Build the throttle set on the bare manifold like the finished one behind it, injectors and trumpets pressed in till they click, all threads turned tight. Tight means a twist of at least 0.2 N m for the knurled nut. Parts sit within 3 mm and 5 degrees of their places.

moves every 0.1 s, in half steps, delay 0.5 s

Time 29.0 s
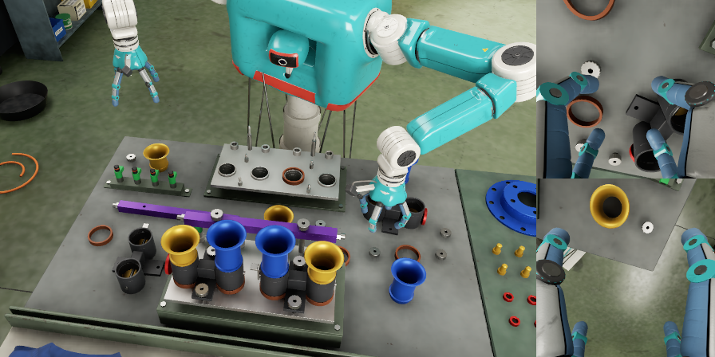C543 R413673522500600500419500558126t500427623i572500623m500572623r428500623e394612591 L572707433500600500419500558069t500541623i542500623m500459623r458500623e630624465

L507502496
hold
L501496502500500500500
hold
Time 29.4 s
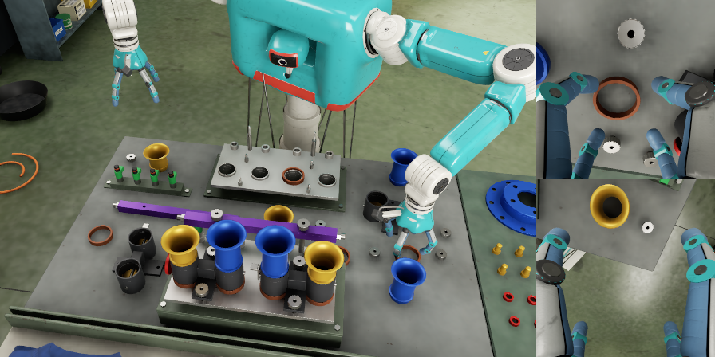C543 R413673522500600500419499558126t500427623i572500623m500572623r428500623e394612591 L583715424500600501421500562069t500541623i542500623m500459623r458500623e631626465

hold
L498506501
L498516501501500502500e491504492
L500522500
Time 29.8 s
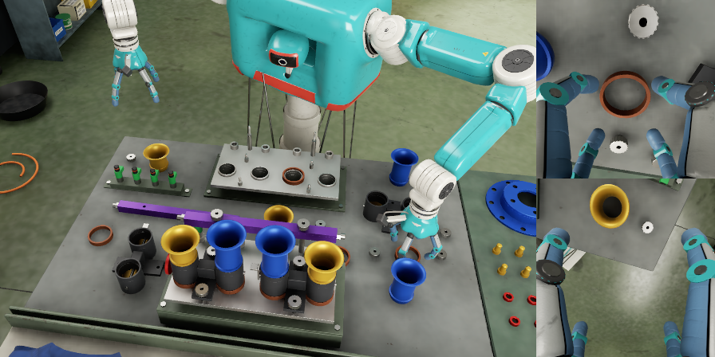C543 R413673522500600500419499558126t500427623i572500623m500572623r428500623e394612591 L584715423501600500422501562069t500541623i542500623m500459623r458500623e631626465

L500522500t500498500i498500500m500502500r502500500
L503522501t500495500i495500500m500505500r505500500
L503516501
L500508500t500496500i495500500m500505500r505500500
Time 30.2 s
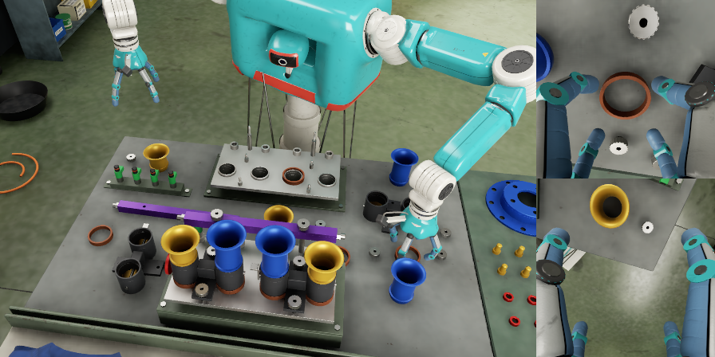C543 R413673522500600500419499558126t500427623i572500623m500572623r428500623e394612591 L584717423500600500422500562069t500541623i542500623m500459623r458500623e630626465

Lt500499500i498500500m500503500r503500500
L501498502t500488497i482500495m500518495r518500495
Lt500496500i496500500m500503500r504500500
Lt500490498i486500497m500515496r515500496
